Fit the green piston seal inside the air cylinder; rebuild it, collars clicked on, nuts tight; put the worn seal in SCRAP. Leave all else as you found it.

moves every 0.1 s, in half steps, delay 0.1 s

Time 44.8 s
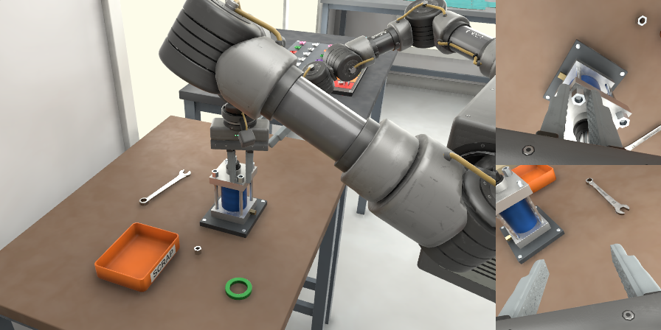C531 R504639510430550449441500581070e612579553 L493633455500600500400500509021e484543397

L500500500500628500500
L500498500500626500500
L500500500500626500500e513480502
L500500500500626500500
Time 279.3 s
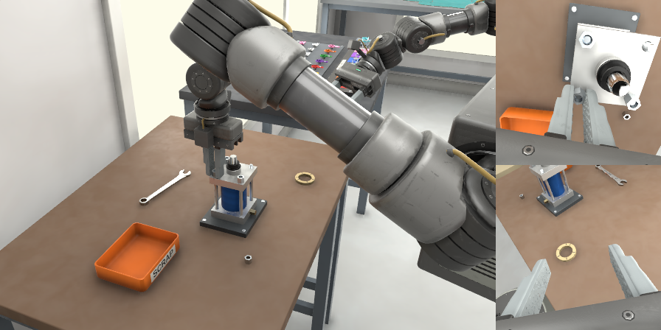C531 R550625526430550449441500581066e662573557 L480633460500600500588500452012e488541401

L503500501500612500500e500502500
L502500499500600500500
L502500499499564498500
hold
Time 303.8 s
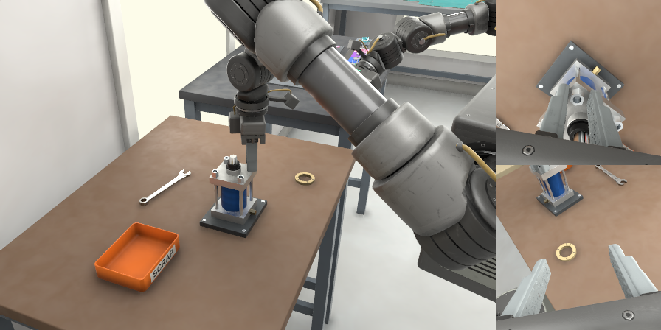C531 R550625526430550449441500581066e662573557 L499632468500600500511500401021e498534410

L500500500500380500500
L500500500500374500500
L500500500500374500500e487518498
L500500500500374500500
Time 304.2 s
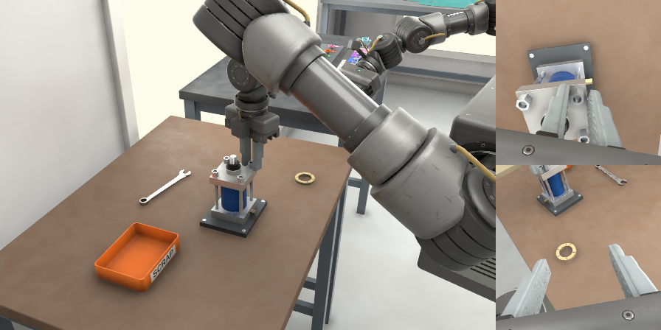C531 R550625526430550449441500581066e662573557 L499633468500600500579500439021e494539409

L500500500500374500500
L500500500500374500500
L499500498500374500500
L499500498500374500500e489516499
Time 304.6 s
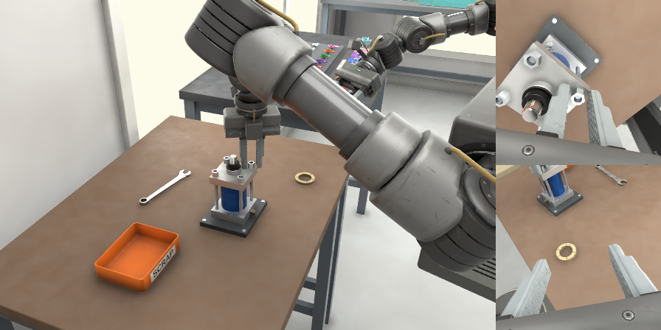C531 R550625526430550449441500581066e662573557 L499633468500600500599500511021e491543409

L500500500500374500500e501502502
L500500500500374500500
L502500499500372500500e503498501
L500500500500374500500
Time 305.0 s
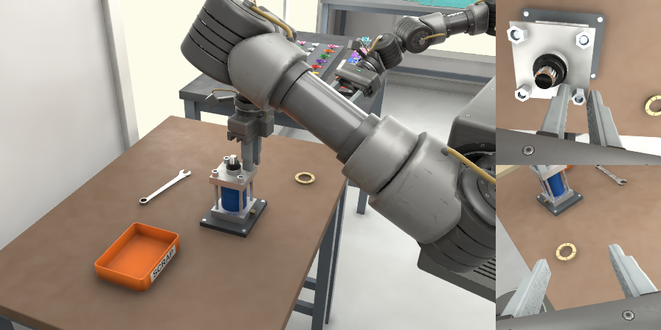C531 R550625526430550449441500581066e662573557 L499633468500600500544500590021e489545409

L500498500500374500500e503496503
L500500500500374500500e501500502
L500500500500374500500e504494501
L502500499500374500500e503498501
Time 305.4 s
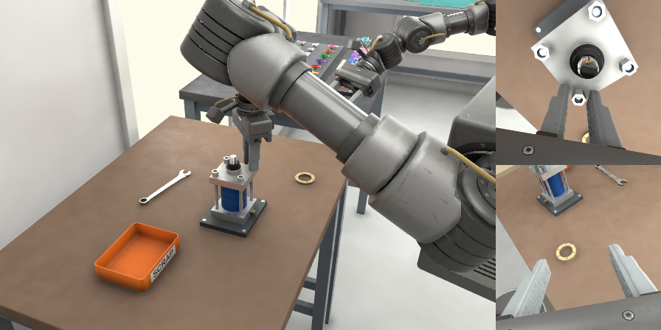C531 R550625526430550449441500581066e662573557 L499632468500600500458500591021e489545409

L500498500500374500500e500500500
L499500498500376500500e500500500
L499500498500376500500
L500500500500380500500e500498500
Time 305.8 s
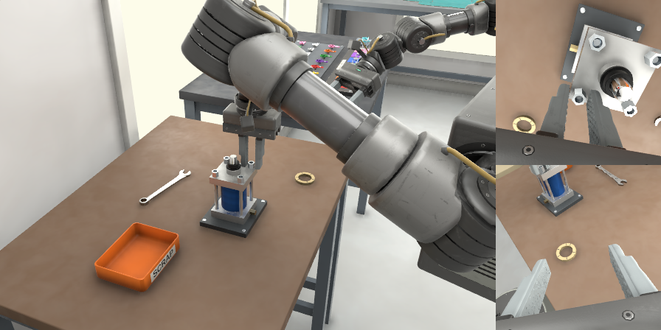C531 R550625526430550449441500581066e662573557 L499632468500600500406500535021e490545409

L500500500500396500500e502496499
L500500500500434500500
hold
hold
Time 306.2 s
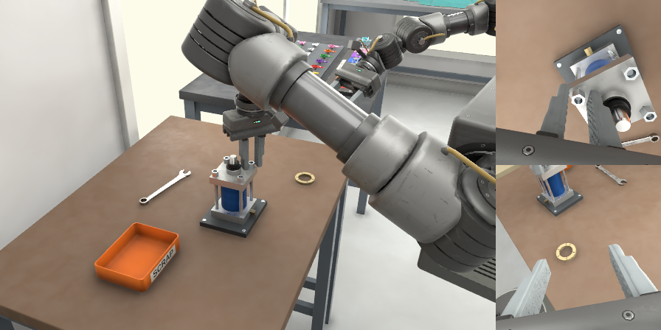C531 R550625526430550449441500581066e662573557 L499633468500600500409499459021e490545409

L499500498500500500500
hold
hold
L500500500500500500479
hold
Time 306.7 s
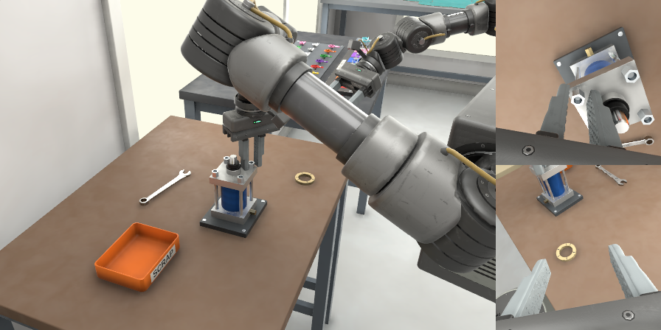C531 R550625526430550449441500581066e662573557 L499633468500600500411500454021e490545409

hold
hold
hold
hold
L500500500500536500500
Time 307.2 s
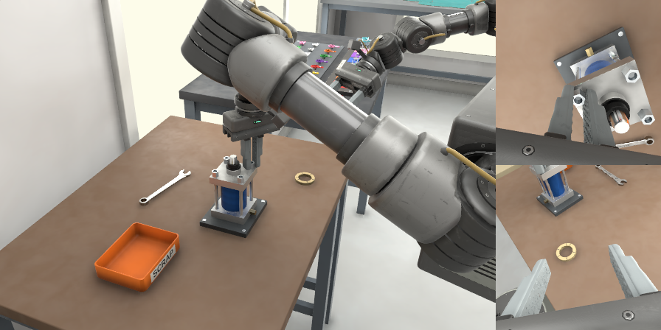C531 R550625526430550449441500581066e662573557 L499633468500600500411500454012e489546409

L500500500500574500500
L500500500500600500500e513478500
L501500502500610500500
L501500502500616500500
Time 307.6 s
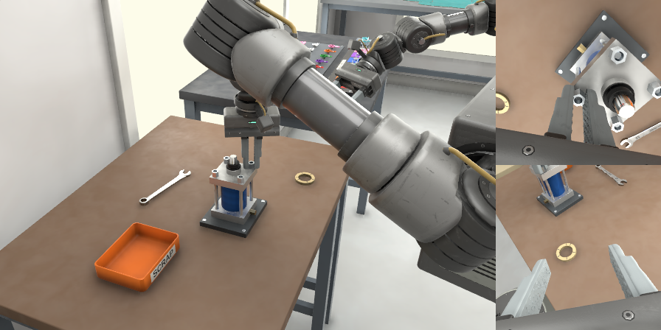C531 R550625526430550449441500581066e662573557 L499633468500600500400500495012e491543409

L501500502500618500500e517476500
L503500501500618500500
L502500499500616500500
L502500499500618500500
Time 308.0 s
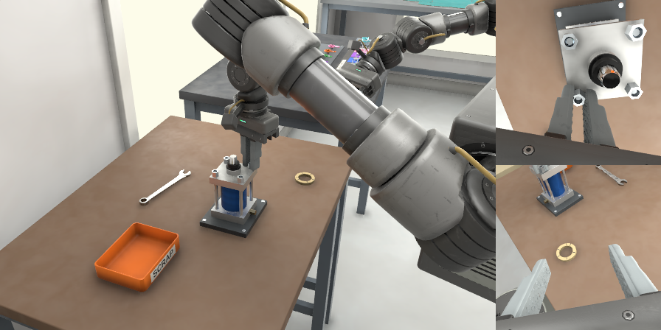C531 R550625526430550449441500581066e662573557 L499633468500600500436500577012e494539410

L502500499500616500500e520476504
L502500499500618500500e511486502
L502500499500618500500
L502500499500618500500e497502499
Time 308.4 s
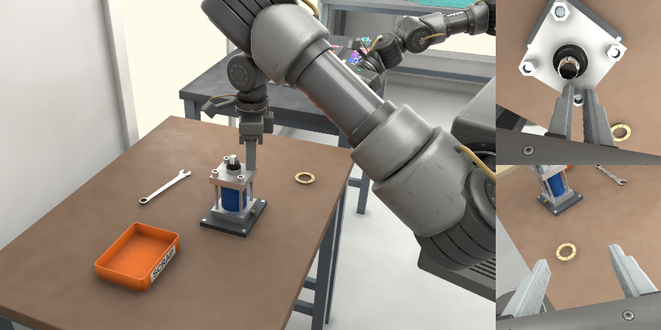C531 R550625526430550449441500581066e662573557 L499633468500600500513500599012e497535410

L502500499500616500500
L502500499500616500500e496504499
L502500499500616500500
L502500499500618500500e498504501
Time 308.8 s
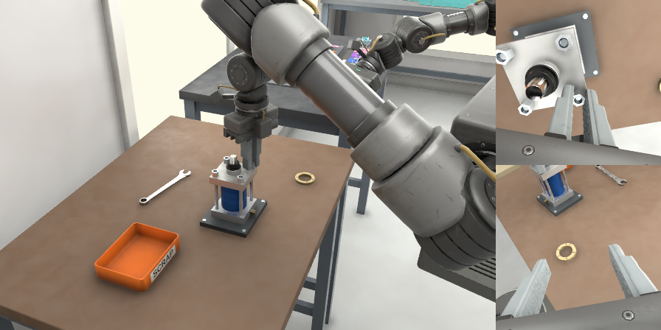C531 R550625526430550449441500581066e662573557 L499633468500600500582500557012e497535410

L501500497500616500500
L501500497500618500500e496504499
L501500497498618501500
L501500497498618501500e496506501
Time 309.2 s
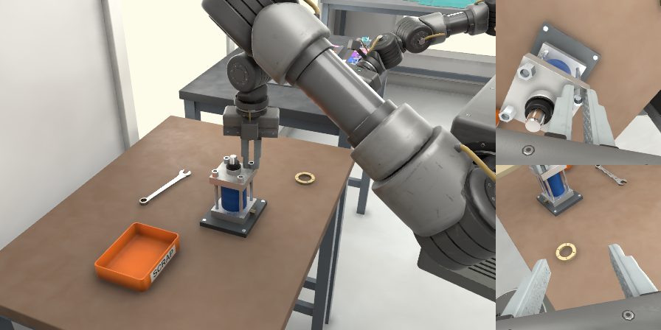C531 R550625526430550449441500581066e662573557 L499633468500600500599500489012e497535410

L501500497500618500500
L499500498500616500500e497504499
L499500498500616500500
L499500498500612500500e496504501
